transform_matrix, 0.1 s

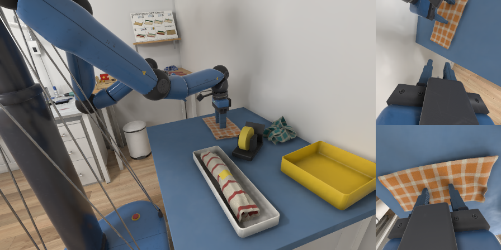R 584 63 18, 0 0 -100, -9 -100 0, 50. L 466 209 129, 69 -7 -72, -72 -9 -69, 30. Base. Camera 275 -688 397, 18 89 -42, 97 -24 -10
right matrix: 0.996 -0.085 -0.003 0.584 -0.085 -0.996 0.000 0.063 -0.003 0.000 -1.000 0.018; gripper: 0.050
left matrix: 0.017 -0.722 0.692 0.466 -0.993 -0.093 -0.072 0.209 0.117 -0.686 -0.719 0.129; gripper: 0.030
base: 0.000 0.000 0.000

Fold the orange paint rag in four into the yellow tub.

right matrix: 0.996 -0.085 -0.003 0.584 -0.085 -0.996 0.000 0.063 -0.003 0.000 -1.000 0.016
left matrix: 0.017 -0.722 0.692 0.466 -0.993 -0.093 -0.072 0.209 0.117 -0.685 -0.719 0.129
